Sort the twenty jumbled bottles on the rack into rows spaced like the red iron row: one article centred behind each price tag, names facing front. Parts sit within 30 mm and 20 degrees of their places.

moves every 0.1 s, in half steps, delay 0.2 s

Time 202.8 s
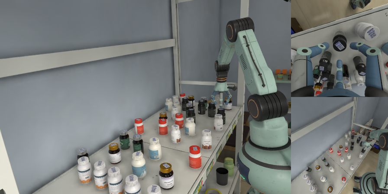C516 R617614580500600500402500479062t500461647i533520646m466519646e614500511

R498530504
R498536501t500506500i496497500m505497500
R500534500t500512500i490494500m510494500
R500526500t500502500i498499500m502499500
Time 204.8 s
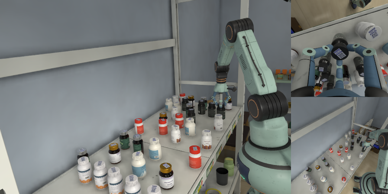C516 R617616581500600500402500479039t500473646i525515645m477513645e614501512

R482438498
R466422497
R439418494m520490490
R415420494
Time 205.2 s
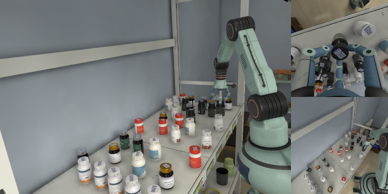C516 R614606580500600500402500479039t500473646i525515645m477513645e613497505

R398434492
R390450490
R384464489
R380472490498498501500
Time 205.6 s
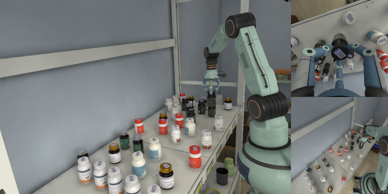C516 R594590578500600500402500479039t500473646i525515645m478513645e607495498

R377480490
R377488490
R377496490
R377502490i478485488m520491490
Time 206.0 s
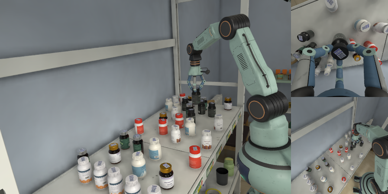C516 R565584575501600500402501479039t500473646i525515645m478513645e599498499

R377508490
R379514488501498502500
R380522490
R383530490
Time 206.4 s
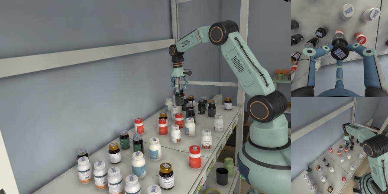C516 R541585572501600500402501478039t500473646i525514645m478513645e587505503

R385544491
R391556492
R401572492
R414584493
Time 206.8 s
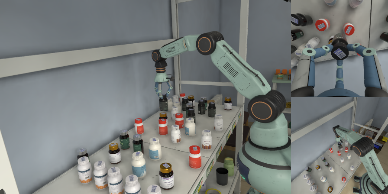C516 R512594569501600500403501478039t500473646i525514645m478513645e572518509

R436590496i476486488m519491491
R460588499
R477576499
R490562500501498502500
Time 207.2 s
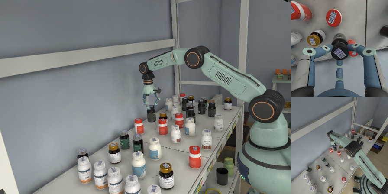C516 R498611567501600500403501478039t500473646i525514645m478514645e562533512

R497548500
R500532500
R500520500
R500512500
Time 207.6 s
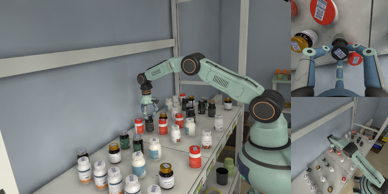C516 R496623567500600500403500477039t500473646i525515645m478514645e559537513

hold
hold
Rt500509497i487493495m510495496
R500502500t500499500i499500500m501500500
Rt500498500i502501500m498501500
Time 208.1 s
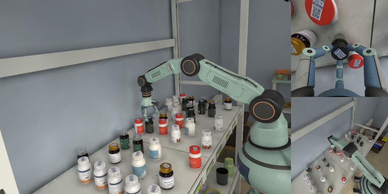C516 R495625567500600500403500477039t500473646i525515646m478514645e559537513

R500500500t500496500i503502500m497502500
R502490499t500491500i507504500m492505500
R500476497t500490500i508504500m490505501
R491460484500504500500t500493501i505503501m493504502
R477452465500508500500m496502501
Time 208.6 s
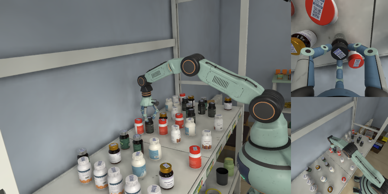C516 R496623567500600500403500477056t500464646i532518646m470518645e560536513

R458460431500514500500
R444474405500520500500
R439486394499524498500
R438492392500526500500
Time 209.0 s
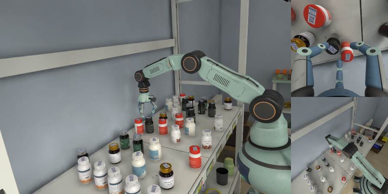C516 R489615556500600500401500485062t500461647i534520647m467520646e557531505

R438498392500526500500
R438500392498526501500
R442502401498522501500
R450500413500518500500
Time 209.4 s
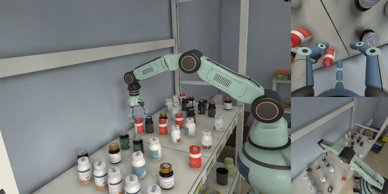C516 R476613531500600501400500505062t500461647i534520647m467520646e552532494

R461500432500514500500
R471500449498508501500
R482500471498504501500
R491500487
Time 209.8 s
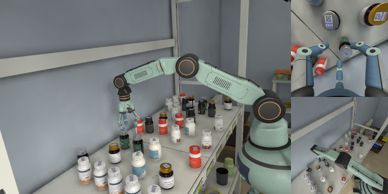C516 R466613512500600500402500518062t500461647i534520647m467520646e547535487

R497500495
hold
hold
hold
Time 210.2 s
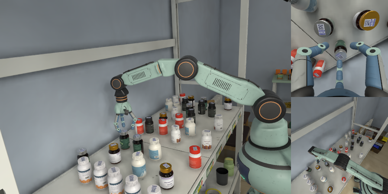C516 R464613510500600500402500519062t500461647i534520647m467520646e546536486

R495500513500508500500
R490502527500516500500
R485508540500526500500
R479512547500536500500
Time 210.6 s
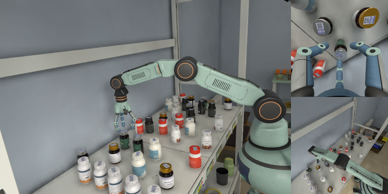C516 R463613513500600500403500524062t500461647i534520647m467520646e545539487

R483526539500534500500
R491538521500524500500t500506500i495497500m505497500
R496538508501514502500t500502500i498498500m502499500
R498532501t500509498i489494497m510494498
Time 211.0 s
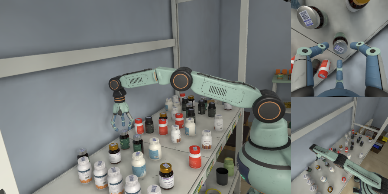C516 R460619521501600500411501546061t500462647i533519647m467519646e541551492

R500522500t500506500i496497500m504498500
R500514500t500505500i496498500m503498500
R500506500t500503501i498499501m502499501
Rt500503500i497498501m503498501
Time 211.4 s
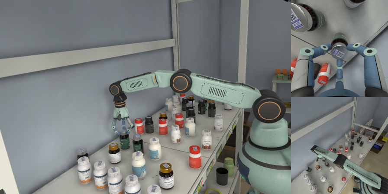C516 R460624521500600500412500548046t500470647i527515646m473516646e541552492

Rt500505498i494497498m505497498
R500498500t500512495i485491494m514492494
R500484500t500518492i478487488m521487489
R500466500
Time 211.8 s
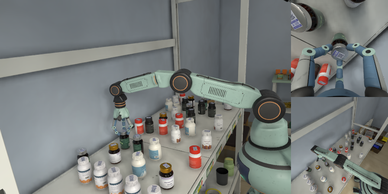C516 R460624521500600500412500548041t500472646i525515646m475514646e541552492

R500458500t500517493i478487489m521487489
R500460500m522488489
R500476500
hold
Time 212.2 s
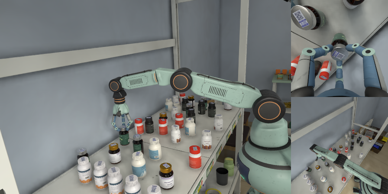C516 R460616521500600500412500548039t500473646i524514645m476514645e542550492

R500500500
hold
R500496500
R503482500500496500500
R507464503500492500500
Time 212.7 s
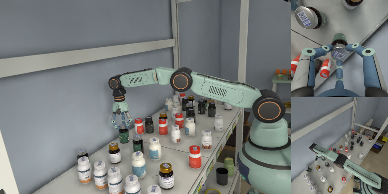C516 R460615521500600500412500548039t500473646i524514645m476514645e542550492

R520442508500486500500
R538428515499480498500
R563424524499474498500
R584428528500468500500
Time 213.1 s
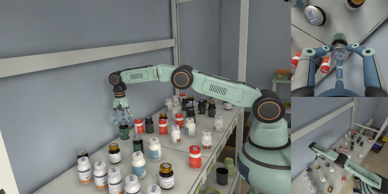C516 R463606522500600500409500541039t500473646i524514645m476514645e545542493

R599440532500464500500
R609454535499460498500
R611468539499458498500
R611476539500456497500
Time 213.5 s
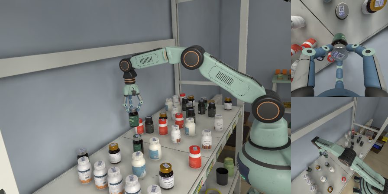C516 R482592529499600500401499516039t500473646i524514645m476514645e562518492

R614484539500454497500
R615488541499454498500
R614494539499452498500
R614498539502450499500
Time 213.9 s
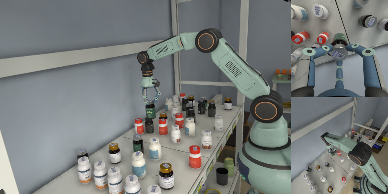C516 R507587539500600500402500482039t500473646i524514645m476514645e578504491

R612500540502452499500
R612500540500452497500
R612504540499450498500
R614510539499450498500
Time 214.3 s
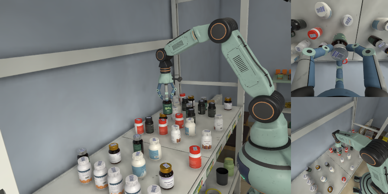C516 R535587549499600500417500444039t500473646i524514645m476514645e591497489

R614516539500452497500
R611524539502454499500
R608536538502456499500
R603546537500458497500
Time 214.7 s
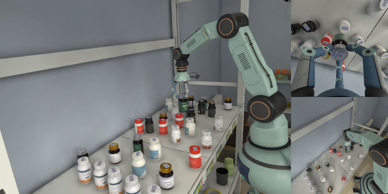C516 R559590558499600500443499418039t500473646i524514645m476514645e600494489

R596560535500462497500
R585572530500464500500
R565580522500470500500
R546580516502476499500
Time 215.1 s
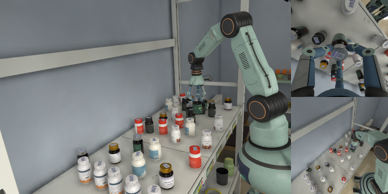C516 R581603566499600499469499405039t500473646i524514645m476514645e603495496

R526572509502480499500
R511560505502486499500
R503544500
R500532500500498500500
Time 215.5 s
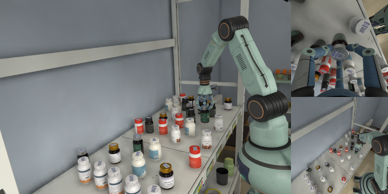C516 R587618569500600500483500401039t500473646i524514645m476514645e603500505

R500520500
R500510500
hold
hold
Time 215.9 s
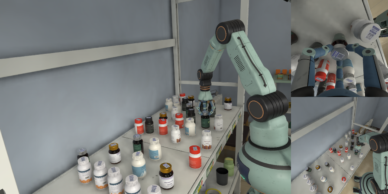C516 R588624569500600500485500401039t500473646i524514645m476514645e602502508

R500500500
hold
Rt500513495i483491492m517491492
R500502500t500504499i494497498m506497498
R500504500t500499500i501500500m499500500
Rt500497500i503501500m497501500
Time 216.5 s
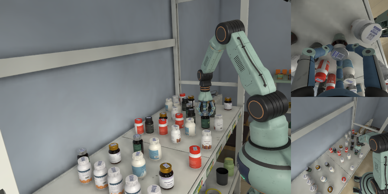C516 R588625569500600500485500401040t500472646i524514646m476514646e601502508

R500500500t500495500i504502500m496502500
R500490500t500490500i508505500m492505500
R502476499m493504501
R511458492500504500500t500495501i505503501
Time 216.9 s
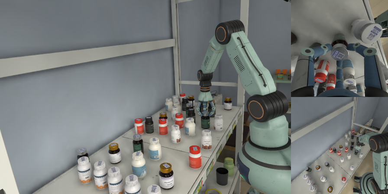C516 R588624569500600500485500401051t500466646i529516646m471516646e602501508

R526450481500510500500
R550464467500520500500
R566482455500526500500
R561492459499522498500
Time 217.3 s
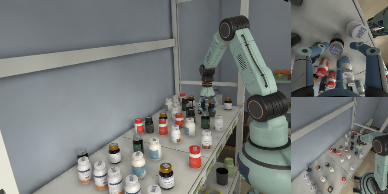C516 R594615565500600500477500403062t500461647i534519647m466519647e606496500

R546498467499514498500
R526500481
R513500491499502498500
hold
